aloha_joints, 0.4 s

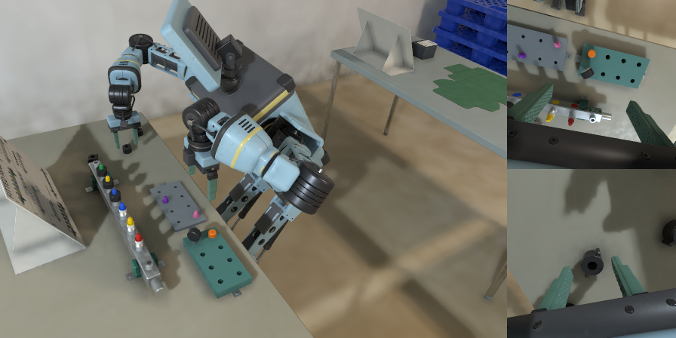R joints 140 64 -111 127 -87 81 -26, 413 -288 41, -1 0 -100, 100 -5 -1, 58. L joints 158 63 -92 120 120 -107 62, 381 291 257, 0 1 -100, 0 100 1, 110. Torso joints 324. Base. Camera 783 1100 994, -46 -65 -60, -85 52 8
[2.765, 1.092, -1.601, 2.103, 2.099, -1.870, 1.086, 1.00, 2.441, 1.124, -1.945, 2.220, -1.522, 1.414, -0.454, 0.53, 0.324, 0.000, 0.000, 0.000]

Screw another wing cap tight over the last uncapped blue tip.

[2.765, 1.092, -1.601, 2.103, 2.099, -1.870, 1.086, 1.00, 2.392, 1.120, -1.962, 2.217, -1.574, 1.376, -0.454, 0.53, 0.324, 0.000, 0.000, 0.000]
